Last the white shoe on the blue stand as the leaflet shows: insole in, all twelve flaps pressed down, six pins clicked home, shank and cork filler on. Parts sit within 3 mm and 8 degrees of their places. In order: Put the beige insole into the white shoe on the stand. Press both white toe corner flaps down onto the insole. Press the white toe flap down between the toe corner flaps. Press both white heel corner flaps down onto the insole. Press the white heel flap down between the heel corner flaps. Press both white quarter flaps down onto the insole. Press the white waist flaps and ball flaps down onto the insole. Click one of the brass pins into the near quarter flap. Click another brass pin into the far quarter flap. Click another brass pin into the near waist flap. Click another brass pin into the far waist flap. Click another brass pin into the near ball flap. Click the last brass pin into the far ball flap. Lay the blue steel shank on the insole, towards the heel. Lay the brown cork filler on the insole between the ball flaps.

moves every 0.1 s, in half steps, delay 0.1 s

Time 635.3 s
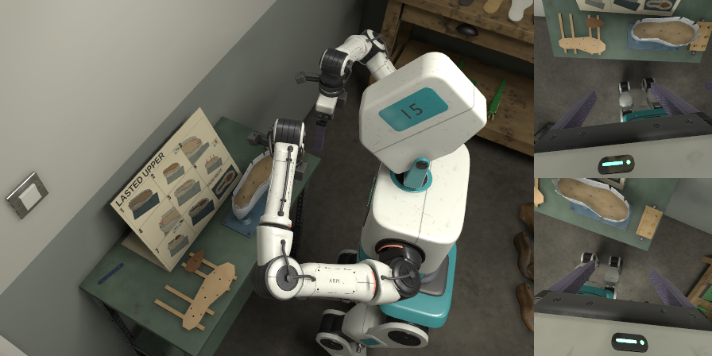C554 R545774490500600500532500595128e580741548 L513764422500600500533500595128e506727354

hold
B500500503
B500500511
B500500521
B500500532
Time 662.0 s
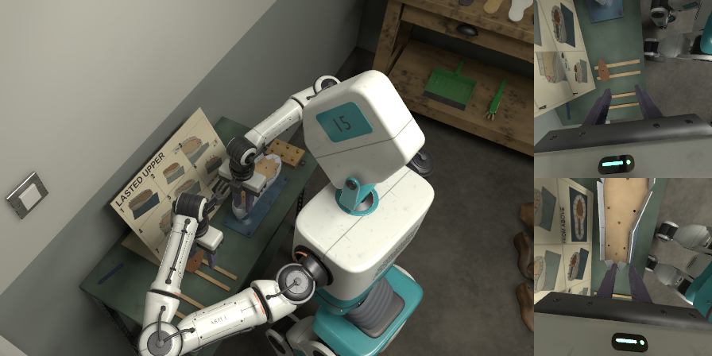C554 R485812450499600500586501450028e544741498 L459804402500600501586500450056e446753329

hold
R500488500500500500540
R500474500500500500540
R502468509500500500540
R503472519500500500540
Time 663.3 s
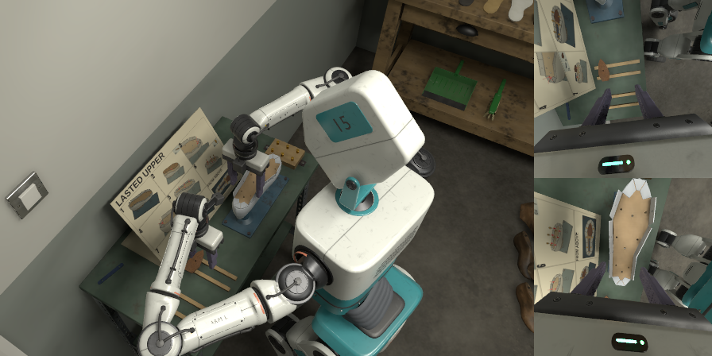C554 R488807464499600500586500450080e551740505 L459804402500600501586500450056e446753329

R500520500
R500508500
hold
R500500500500500500460
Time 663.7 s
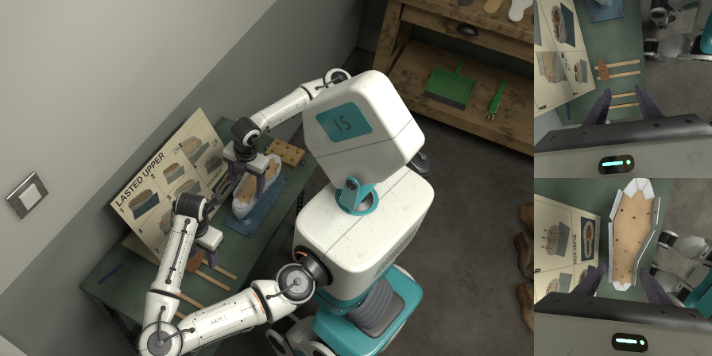C554 R488811465499600500586500450080e551742505 L459804402500600501586500450056e446753329

R500500500500500500460
R500500500500500500460
hold
R500500500500500500460
R500500500500500500476
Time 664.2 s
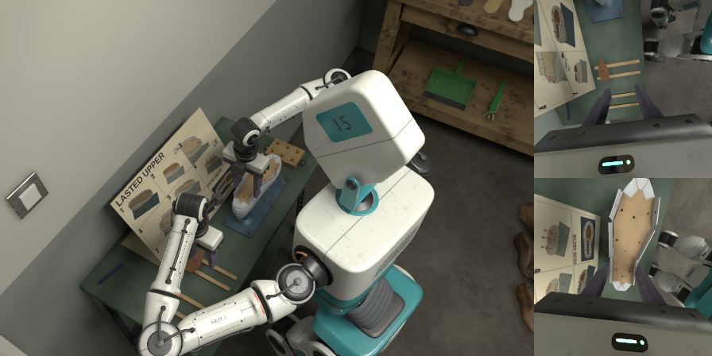C554 R488811465499600500586501450051e551742505 L459804402500600501586500450056e446753329

hold
hold
R500502500
R500508500
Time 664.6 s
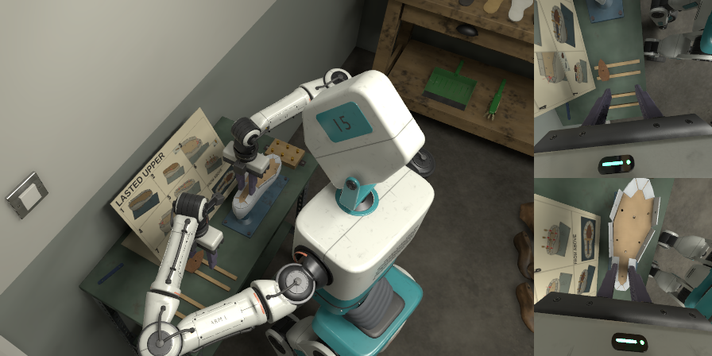C554 R488811465499600500586501450027e551742505 L459804402500600501586500450056e446753329

R500514500
R500514500
hold
hold
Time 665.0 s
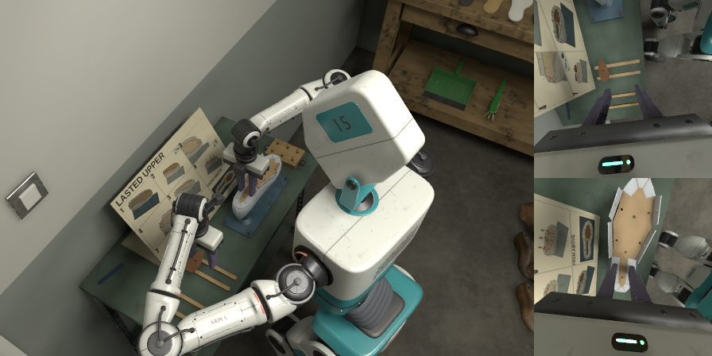C554 R488812465499600500586500450027e551743506 L459804402500600501586500450056e446753329

R500486500500500500540
R503468503500500500540
R513464520500500500540
R525476538500500500540
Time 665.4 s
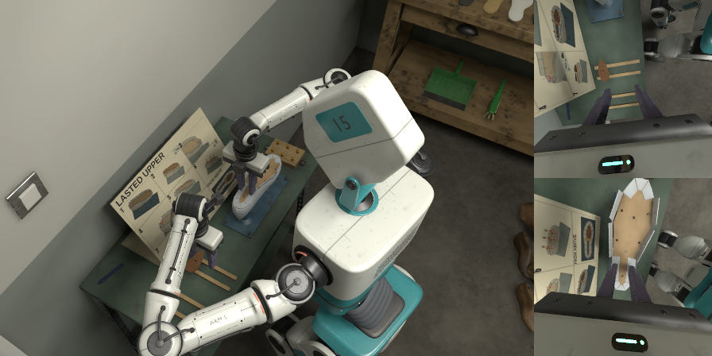C554 R488808465500600500586500450027e553740506 L459804402500600501586500450056e446754329

R531490549500500500540
R533500554500500500540
R535504555500500500540
R536502553500500500539e549498527
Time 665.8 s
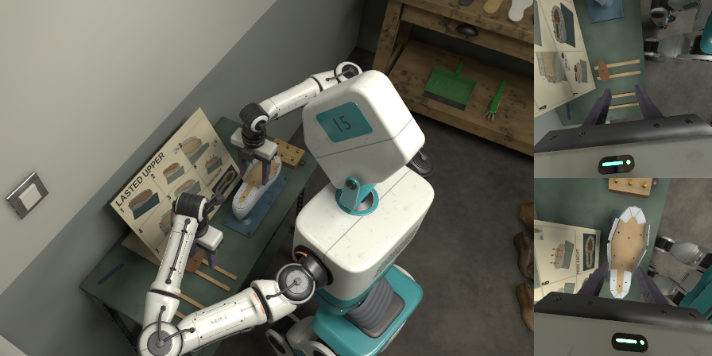C554 R495806476499600500586501450068e563741514 L459804402500600501586500450056e446753329

R530502545
R521504532
R511518515
R503530505
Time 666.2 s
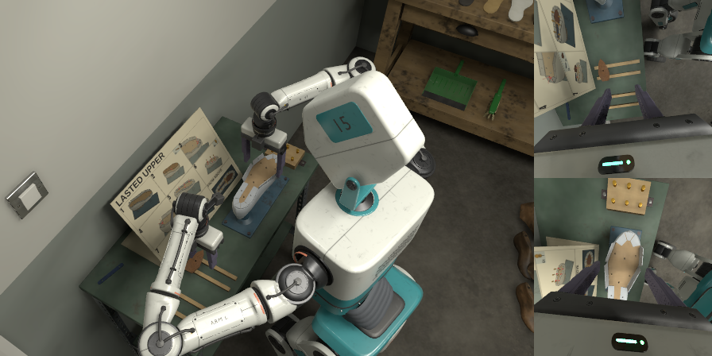C554 R501807484499600500586501450106e569741517 L459804402500600501586500450056e446754329

R500522500
hold
hold
R500500500500500500460
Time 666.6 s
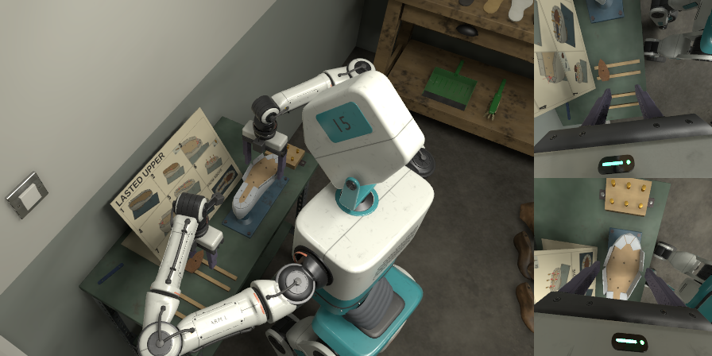C554 R501811485499600500586501450106e569743517 L459804402500600501586500450056e446754329

R500500500500500500460
R500500500500500500460
R500500500500500500460
R500502500500500500466
hold
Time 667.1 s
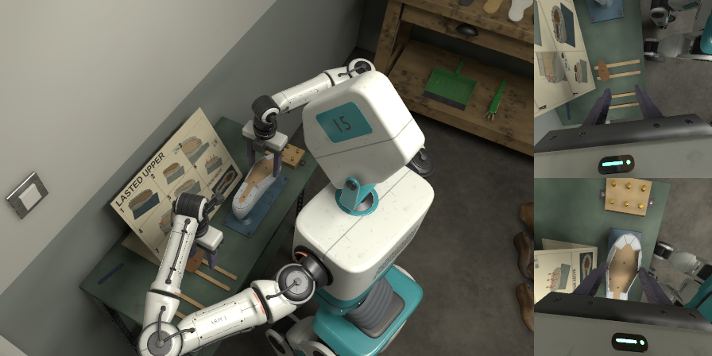C554 R501811485499600500586500450066e569743517 L459804402500600501586500450056e446754330

hold
hold
hold
R500510500
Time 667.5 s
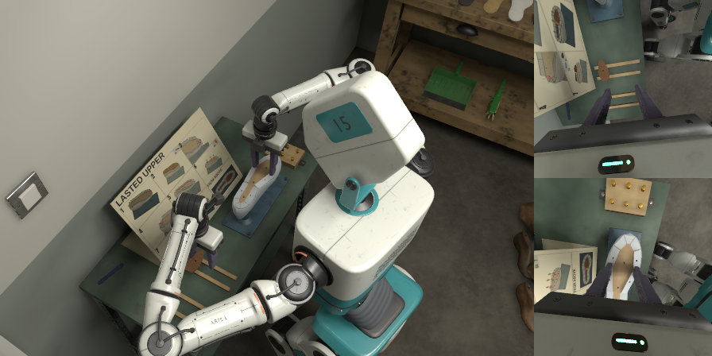C554 R501811485499600500586501450050e569743517 L459804402500600501586500450056e446754330

R500516500
hold
R500510500
hold
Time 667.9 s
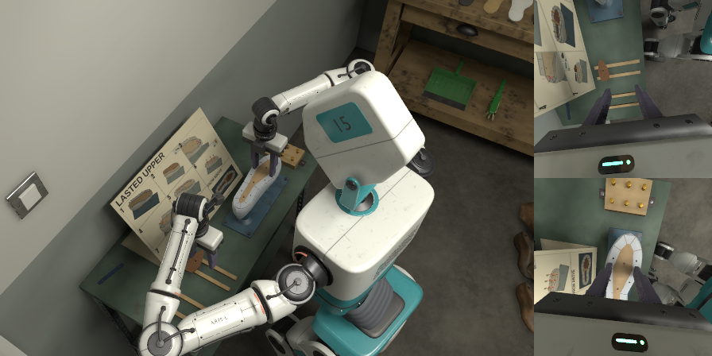C554 R501812485499600500586501450051e569744518 L459804402500600501586500450056e446754329

L500500500
R500502500500500500470
R501482502
R508462508
R528460534
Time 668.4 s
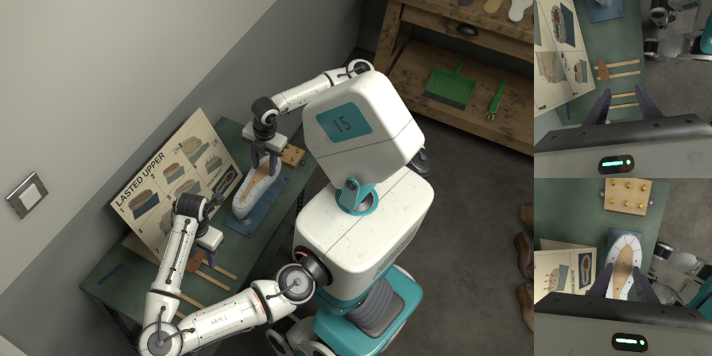C554 R501810485500600500586500450025e570742518 L459804402500600501586500450056e446754329

R551472559
R561486574
R565498577
R565512577e580512519
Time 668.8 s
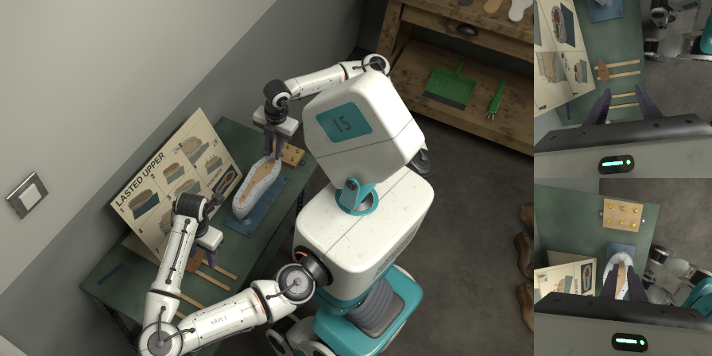C554 R512804498499600500586501450021e587743523 L459804402500600501586500450056e446754329

R562526572e575516513
R550552561e559528511
R538576545e541538509
R522588526e521536506
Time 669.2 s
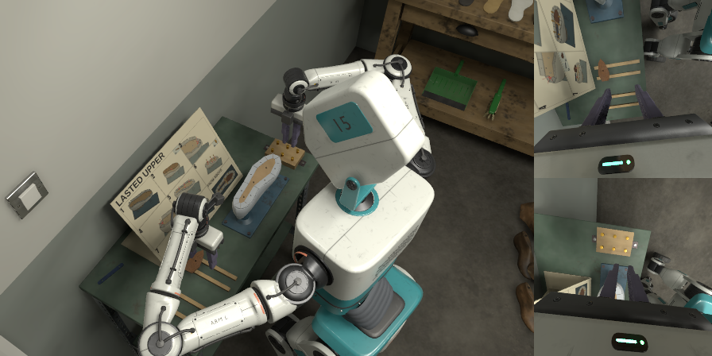C554 R523811512499600500586501450021e598746525 L459804402500600501586500450056e446753329

R510588511
R501568502
R500542500
R500520500
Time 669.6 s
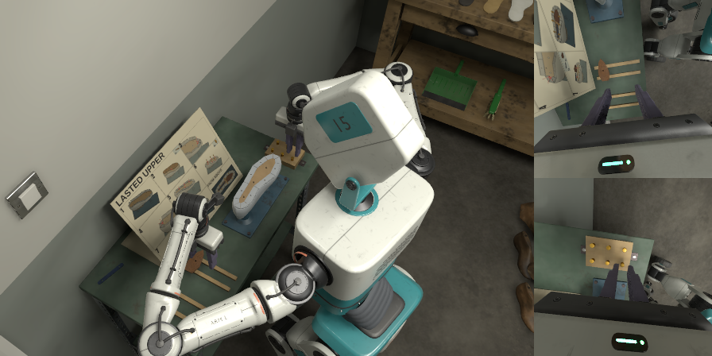C554 R526829515499600500586500450021e601754526 L459804402500600501586500450056e446754329

hold
hold
hold
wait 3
R499512502
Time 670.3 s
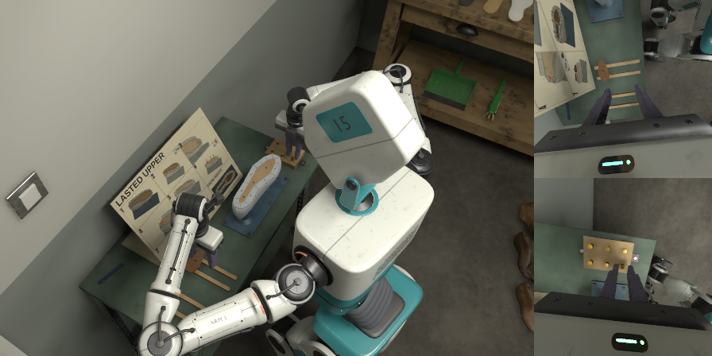C554 R526831515499600500586501450021e601755526 L459804402500600501586500450056e446754329

R497522503501498498500
R498526501
R500522500
R500514500
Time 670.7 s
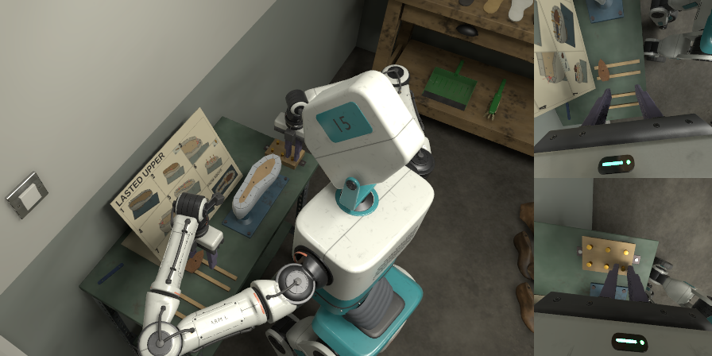C554 R526836516500600500587500451021e600757526 L459804402500600501586500450056e446754329

R500504500
hold
R500498500500500500479
hold
hold
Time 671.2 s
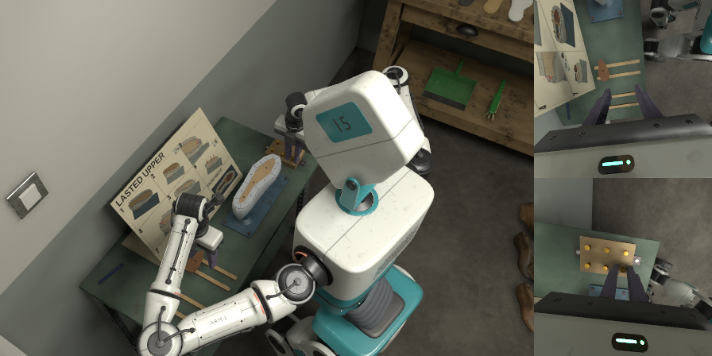C554 R526837515500600500587500451021e600757526 L459804402500600501586500450056e446754329

hold
hold
hold
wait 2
R500476500
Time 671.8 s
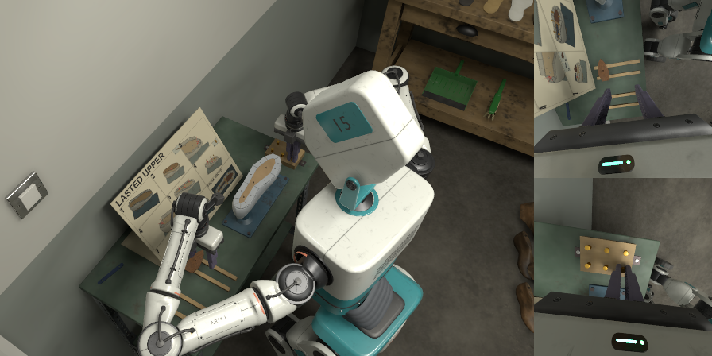C554 R526837516500600500587500451009e600757526 L459804402500600501586500450056e446754329

R500450500
R500422500
R499404498e501458496
R491400485e489450493
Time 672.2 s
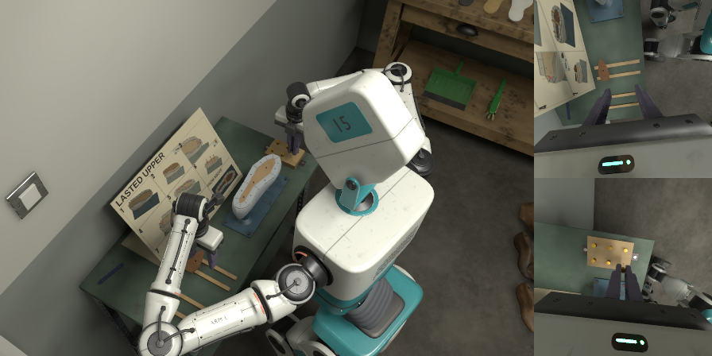C554 R526821515500600500587500450009e601751526 L459804402500600501586500450056e446753329

R479406470
R464430447
R453454428
R446480416
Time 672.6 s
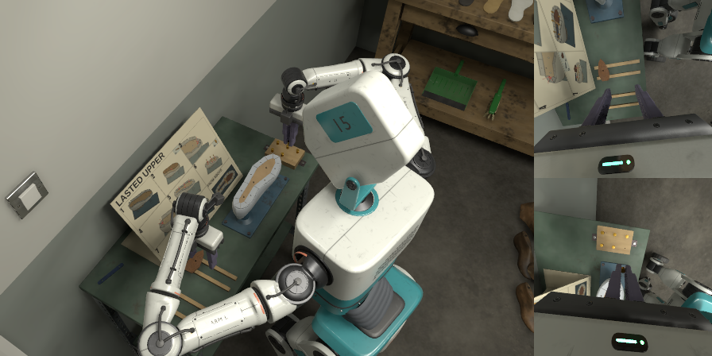C554 R520806507500600500587500451009e595744524 L459804402500600501586500450056e446754329

R443494411
R441502410
R440502412
R443502411e423484463
